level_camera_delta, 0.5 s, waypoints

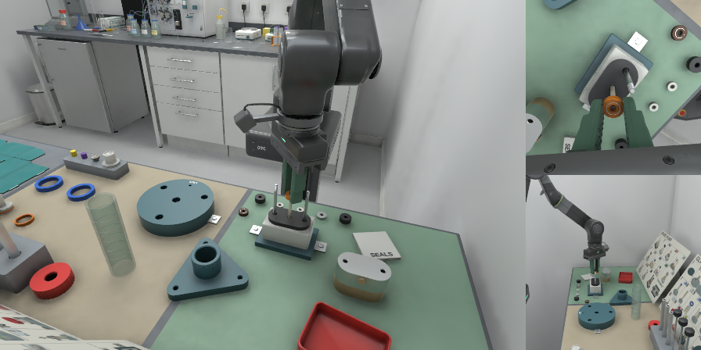R 58 312 434, 0 100 1, -35 -1 93, 20. Base. Camera 1279, 1 54 84, 100 -2 0

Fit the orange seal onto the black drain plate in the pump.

R500539500499500500495
